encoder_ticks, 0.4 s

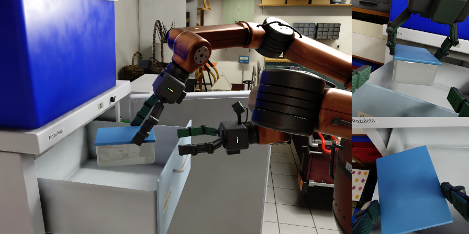R joints 113 27 -97 54 -74 56 30, 746 100 264, 54 21 -82, 36 -93 0, 115. L joints 99 39 -89 119 -160 107 106, 634 83 239, 97 23 -12, 22 -97 -8, 138. Torso joints 639. Camera 470 872 573, 20 -93 -31, -98 -21 0
3333,2355,940,2667,1202,2690,2389,115,3174,2496,1031,3397,228,3267,3252,138,639

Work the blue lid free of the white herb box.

3376,2336,924,2669,1193,2720,2483,95,3192,2488,1021,3368,259,3261,3313,138,640
